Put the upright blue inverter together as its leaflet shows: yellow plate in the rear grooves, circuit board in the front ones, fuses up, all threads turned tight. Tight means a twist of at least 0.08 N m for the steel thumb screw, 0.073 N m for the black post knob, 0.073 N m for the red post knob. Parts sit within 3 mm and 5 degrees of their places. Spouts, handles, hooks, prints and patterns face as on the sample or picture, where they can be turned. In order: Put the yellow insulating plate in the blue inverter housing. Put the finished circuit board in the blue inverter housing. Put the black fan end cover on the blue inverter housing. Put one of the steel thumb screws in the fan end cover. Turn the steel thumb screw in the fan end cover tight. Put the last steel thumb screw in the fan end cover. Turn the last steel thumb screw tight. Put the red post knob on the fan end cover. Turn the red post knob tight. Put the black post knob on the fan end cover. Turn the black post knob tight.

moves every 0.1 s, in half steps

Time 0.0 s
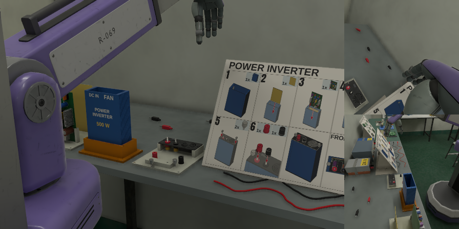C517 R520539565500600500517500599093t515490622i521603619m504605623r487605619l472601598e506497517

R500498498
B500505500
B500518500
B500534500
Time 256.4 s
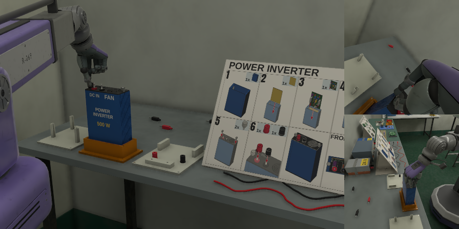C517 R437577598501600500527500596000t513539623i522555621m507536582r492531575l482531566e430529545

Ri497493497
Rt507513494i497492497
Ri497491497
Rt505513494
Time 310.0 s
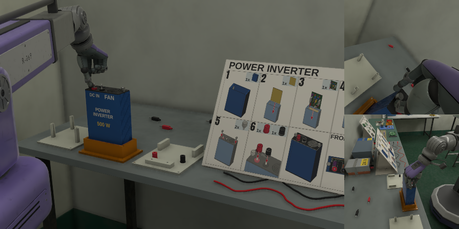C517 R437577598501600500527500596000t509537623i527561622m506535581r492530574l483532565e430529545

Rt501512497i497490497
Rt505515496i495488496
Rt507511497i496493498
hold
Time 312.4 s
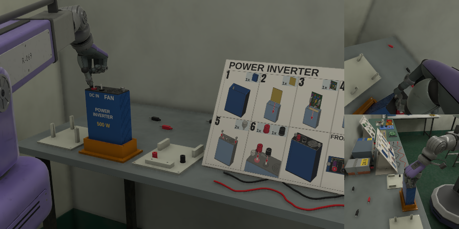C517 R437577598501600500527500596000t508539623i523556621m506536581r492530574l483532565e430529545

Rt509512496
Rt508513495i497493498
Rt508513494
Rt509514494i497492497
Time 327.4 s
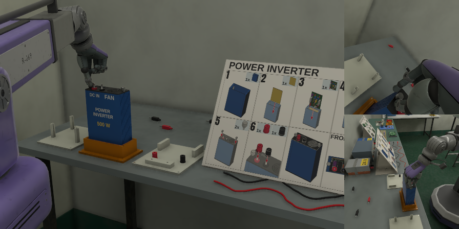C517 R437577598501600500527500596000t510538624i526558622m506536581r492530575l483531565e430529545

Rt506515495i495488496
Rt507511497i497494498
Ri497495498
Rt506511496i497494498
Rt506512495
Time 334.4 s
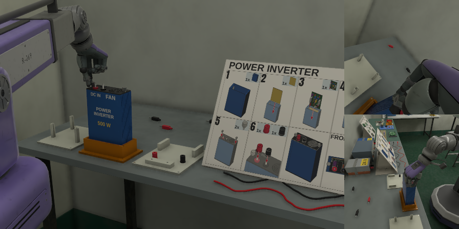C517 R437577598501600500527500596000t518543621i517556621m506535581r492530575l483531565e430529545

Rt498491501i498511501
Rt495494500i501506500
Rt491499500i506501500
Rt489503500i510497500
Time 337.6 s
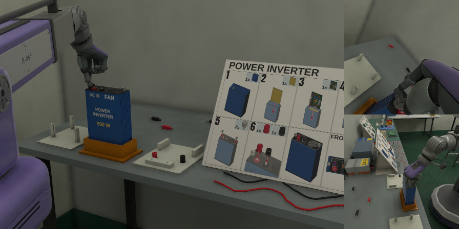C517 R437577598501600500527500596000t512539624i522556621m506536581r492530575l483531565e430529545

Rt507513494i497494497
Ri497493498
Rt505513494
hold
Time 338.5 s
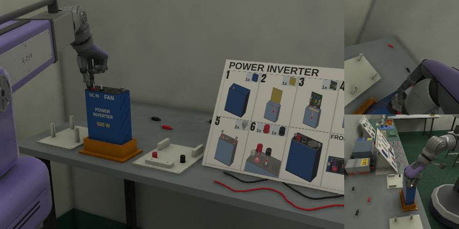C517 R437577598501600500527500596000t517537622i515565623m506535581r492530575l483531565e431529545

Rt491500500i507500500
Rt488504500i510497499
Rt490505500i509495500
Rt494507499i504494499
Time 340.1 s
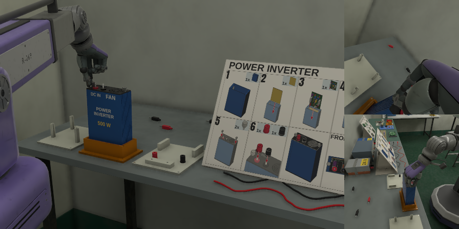C517 R437577598501600500527500596000t518544621i517555620m506535581r492530575l483531565e430529545

Rt499503498i500499500
Rt498494500i498508501
Rt498491501i498512502
hold
hold
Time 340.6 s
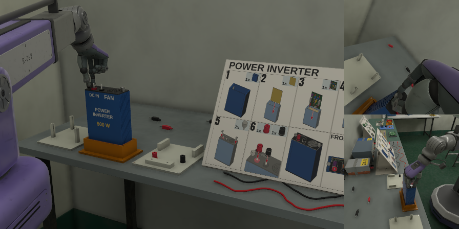C517 R437577598501600500527500596000t516535622i515566622m506535581r492530575l483531565e431529545

hold
Rt499499500i501501500
Rt500499500i500499500
Rt500498500i500498500m500500504r500501502l500501504
Rt499497500m500501506r499501503l500501506
Rt499500500i499502500
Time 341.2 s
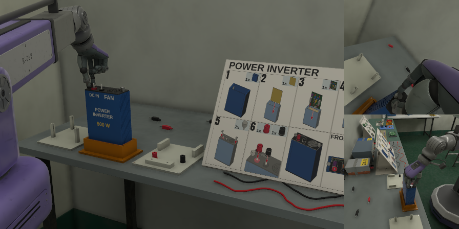C517 R437577598501600500527500596002t516533622i516565622m506536584r492531577l483532568e431529545

Rt500504500i500501500
Rt500505500i500499500
Rt500504500i500499500
Rt500504500i500499500
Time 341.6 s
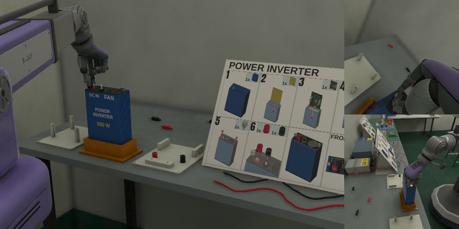C517 R437577598501600500527500596000t515537622i515565623m506536587r491531579l482532570e430529545

Rt500504500i500498500r500500499
Rt500499500
Ri500498500
Ri501496499
Ri501495499
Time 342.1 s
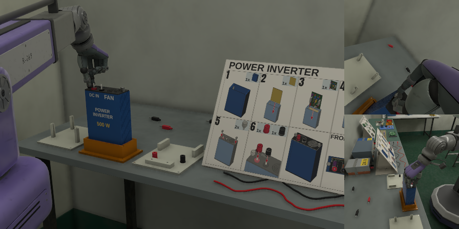C517 R437577598501600500527500596000t515536622i516563622m506536587r491531579l482532570e430529545

Rt500503499i500498500
Rt501507497i501494499m500499498r500500497l500500499
Rt501511496i501490498m501498496r500499496l501499497
Rt501511496i502488497m501498496r500499496l502499496
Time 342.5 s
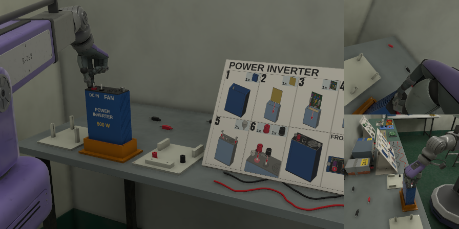C517 R437577598501600500527500596000t515538621i516561622m506535585r491531577l482532568e430529545

Rt501512496i502488497m500498496r500499496l502499496
Rm500498496r500499496l502499496
Rm500498496r500499496l501499496
Rm500499496r500499496l501499496
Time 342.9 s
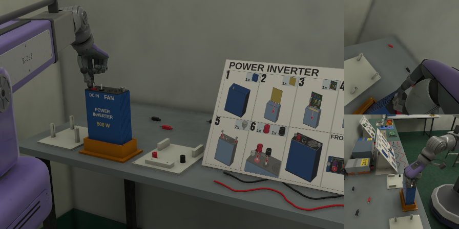C517 R437577598501600500527500596000t515538622i516561622m506533581r491530573l484530563e431529545

Rm500499496r500499496
Rm500499496r500499496l500500498
Rt501511496m501499496r500499496
Rm501499496r500499496l500501499
Rm500499496r500500496l500501499
hold
Rm500500497r500500497l500501499
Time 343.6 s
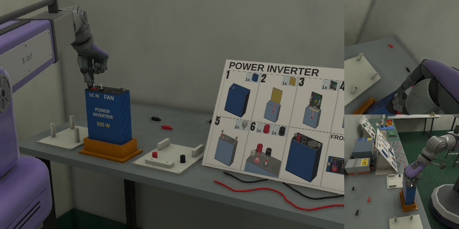C517 R437577598501600500527500596000t515538622i516561622m507532572r492528566l483531557e430529545

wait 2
Rt501510497i501490498m500500502r500500502l500500501
Rt500498499i500502500m500500504r500500504l500500503
Rt500495500i501505501m500501505r500501504l500500504
Rt496496500i504504501m500501504r500501504l500500504
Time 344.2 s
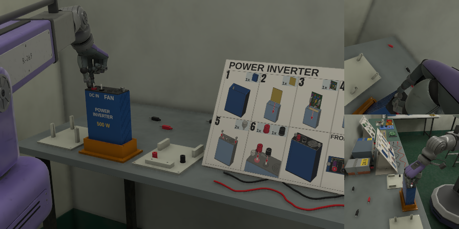C517 R437577598501600500527500596000t515535622i517565623m507532576r492528569l483531560e430529545

Rt492500500i508500499m500501503r500501503
Rt489504500i509496499m500501503r500501503l500500502
Rt491506500i508495499l500500502
Rt495508499i502494499m499501502r500500502
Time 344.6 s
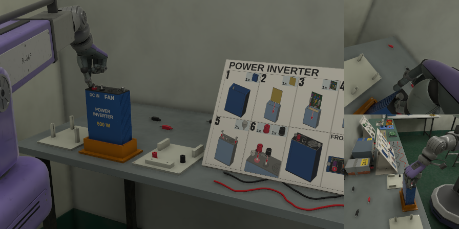C517 R436577598501600500527500596000t509537623i528561622m507534579r492530573l483531562e430529545

Rt501511497i497490498m499500502l500501502
Rt505515496i494487497r500500502
Rt508511497i496492498m500499502
hold
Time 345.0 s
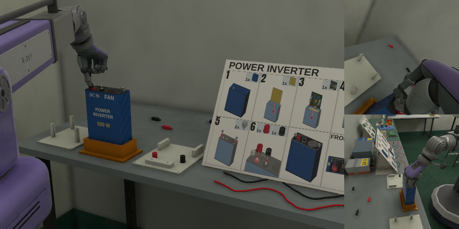C517 R437577598501600500527500596000t512539623i523554621m506535579r492529575l483532564e430529545

Rt506511496i497495498
Rt505512495m500500502
Rt506512495i497494498l500500501
Rt504512495i497494498m500500502r500501501
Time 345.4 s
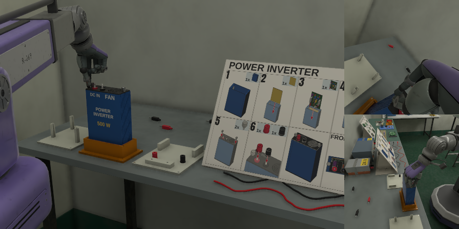C517 R436577598501600500527500596000t518542622i520554621m506535581r492529575l483532565e430529545

Rt503511495
Rt502510495i498495498
hold
Rt498496500i498508501
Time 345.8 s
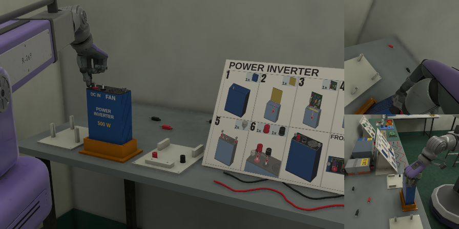C517 R437577598501600500527500596000t518542621i517553620m506535581r492530576l483532565e430529545

Rt498493500i498511502
Rt498492500i498512502
Rt496494500i501506501
Rt492499500i505501500
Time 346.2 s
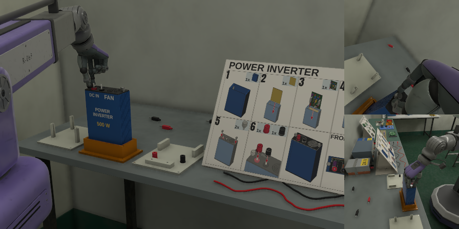C517 R437577598501600500527500596001t515534621i517565623m506535582r492530576l483532565e431529545

Rt489503500i510497499
Rt489506500i510495499
Rt493507500i506494500
Rt499509499i500492499
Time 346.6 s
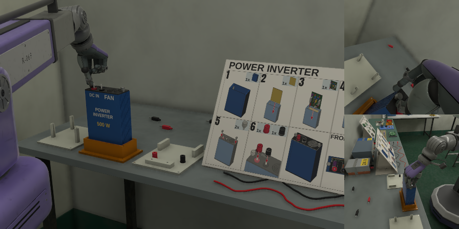C517 R437577598501600500527500596000t507538622i527559622m506536582r492530576l483532565e430529545

Rt506512497i495488497
Rt508514496i494488496
Rt508510497i496494498
Rt508511497
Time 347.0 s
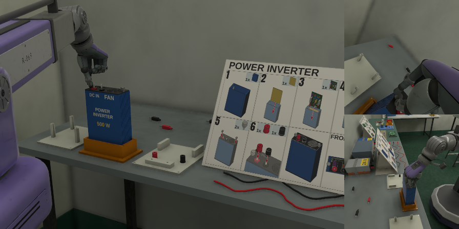C517 R437577598501600500527500596000t511539623i523555621m506536582r492530576l483532565e430529545

Rt508511496i498494498
Rt507512495i497493498
hold
Rt506513494i497492497
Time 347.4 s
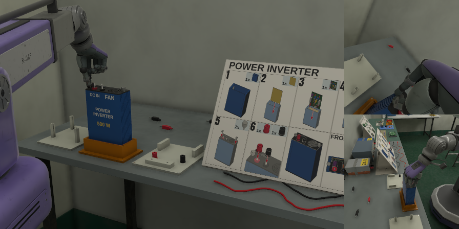C517 R436577598501600500526500596000t517540622i520555621m506535582r492530576l483532565e430529545

Rt504512494
hold
Ri499494498
Rt497494501i497509502
Rt497491501i497511502
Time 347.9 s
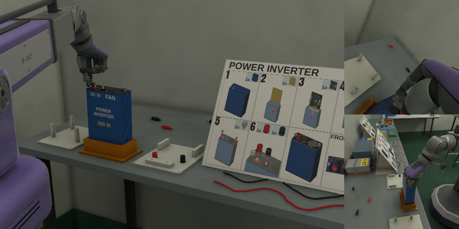C517 R437577598501600500527500596000t518542621i517555621m506535582r492530576l483532565e430529545

Ri499511502
Rt494496500i504504501
Rt490501500i509499499
Rt488505500i510495499
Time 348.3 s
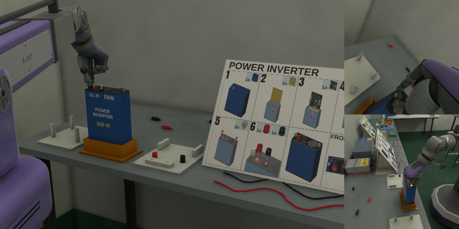C517 R437577598501600500527500596000t512535621i520565623m506535582r492530576l483532565e431529545

Rt491506500i507494499
Rt497507499i502493499
Rt504511498i497490498
Rt508514497i495488497m500499500
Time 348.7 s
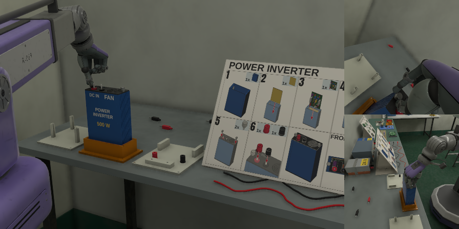C517 R437577598501600500527500596000t508539622i526556621m506536582r492530576l483532565e430529545

Rt509511498i496493498
hold
Rt508511496i497494498
Ri497494498
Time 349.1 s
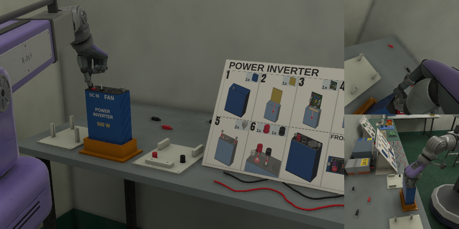C517 R437577598501600500527500596000t512539623i523555621m506536582r492530576l483532565e430529545

Rt507513494i497493497
Ri497493497
Rt507513494i497492497
Rt503512494
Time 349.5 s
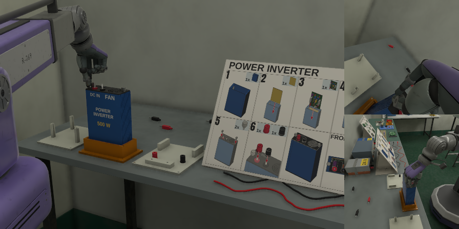C517 R436577598501600500527500596000t519543621i519554621m506535582r492530576l483532565e430529545

hold
Rt497495501i498507502
Rt497492501i497510502
Rt498491501i498511502
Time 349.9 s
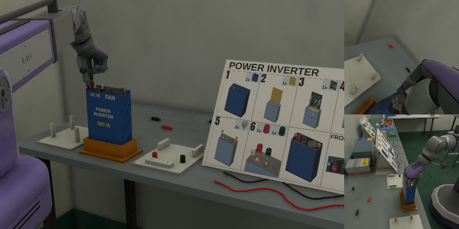C517 R437577598501600500527500596000t518537622i516563622m506535582r492530576l483532565e430529545

Rt495494500i502506501
Rt491499500i507501500
Rt488504500i510496499
Rt490506500i510494499
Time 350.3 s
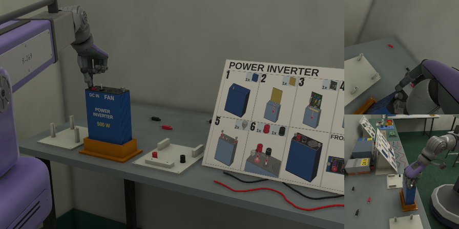C517 R437577598501600500527500596000t510536622i525563622m506535582r492530576l483532565e430529545

Rt494508499i504494499
Rt500510498i498491499
Rt504514496i494488497
Rt507511498i495491498
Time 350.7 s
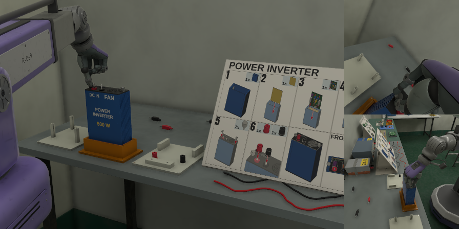C517 R437577598501600500527500596000t511539623i524555621m506536582r492530576l483532565e430529545

Rt507511497
Ri498495498
Rt506512495i498495498
Ri497494498
Rt506512494
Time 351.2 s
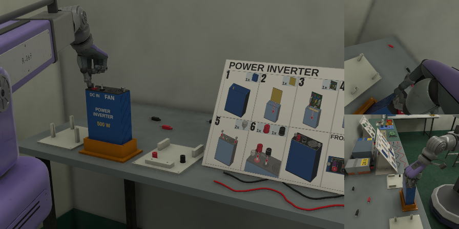C517 R437577598501600500527500596000t516540623i521555621m506536582r492530576l483532565e430529545

Rt504512494i497492497
hold
hold
Rt497495501i497507501
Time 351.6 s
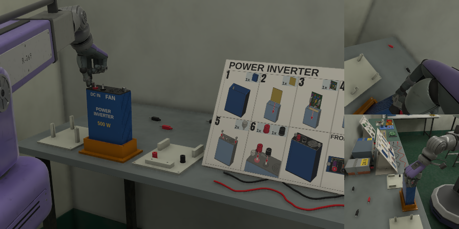C517 R437577598501600500527500596000t519543621i518554621m506535582r492530576l483532565e430529545

Rt498493501i498509502
Rt498491501i498511502
Rt497494500i501506501
Rt493498500i505502501
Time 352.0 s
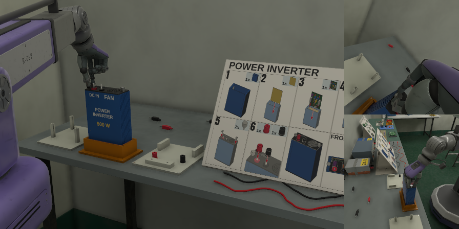C517 R437577598501600500527500596000t517535622i516565623m506535582r492530576l483532565e431529545

Rt489502500i509498500
Rt488505500i510495499
Rt492507500i506494499
Rt497509499i500492499
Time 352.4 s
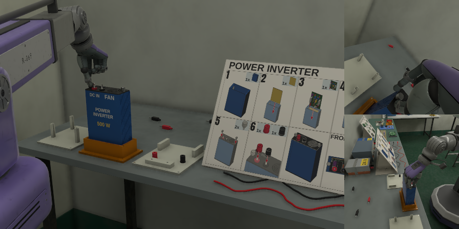C517 R437577598501600500527500596000t509537623i527561622m506535582r492530576l483532565e430529545

Rt503513497i496489497
Rt506516495i495488496
Rt507511497i497494498
Rt506511496
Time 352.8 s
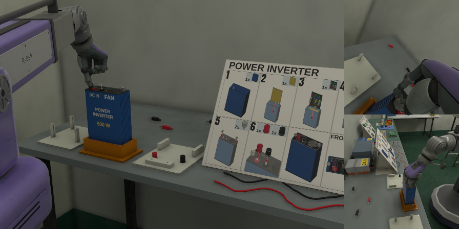C517 R437577598501600500527500596000t512539623i524554621m506536582r492530576l483532565e430529545

Rt506511496i497495499
Rt506512495i497494498
Rt505512494i496493497
Rt505512494i497492497
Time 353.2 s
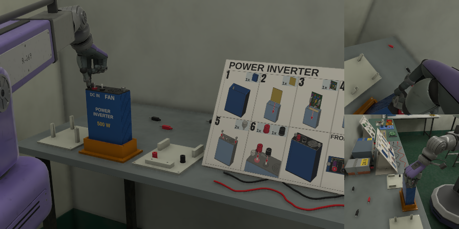C517 R436577598501600500527500596000t517541622i521555621m506535582r492530576l483532565e430529545

Ri498493498
Ri499494498
hold
Rt497494501i497508502
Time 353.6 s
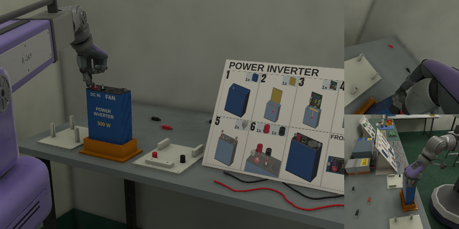C517 R437577598501600500527500596000t519543621i518554621m506535582r492530576l483532565e430529545

Rt497491501i497511502
Ri498511502
Rt495495500i503505501
Rt491500500i508500500
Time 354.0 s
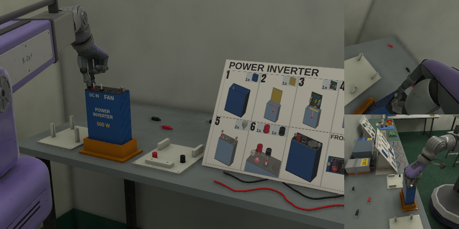C517 R437577598501600500527500596001t515534622i516565623m506535582r492530576l483532565e431529545

Rt489504500i511496499
Rt490506500i509495499
Rt495508499i503493499
Rt501511497i497490498
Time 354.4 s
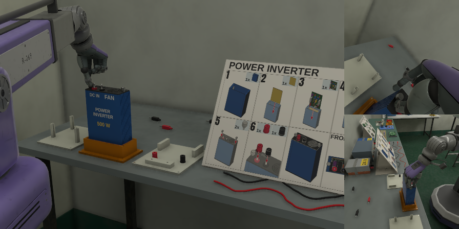C517 R437577598501600500527500596000t509537623i528560622m506536582r492530576l483532565e430529545

Rt505515496i494487497
Rt507511497i495492498
hold
Rt506511496
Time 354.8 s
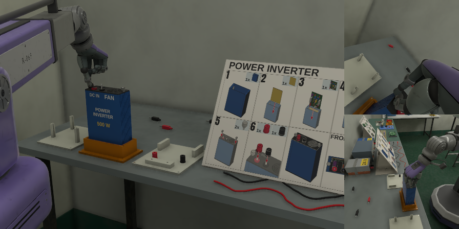C517 R437577598501600500527500596000t512539623i523554621m506536582r492530576l483532565e430529545

Ri498495498
Rt506512495i497494498
Rt507513494
Ri497493498
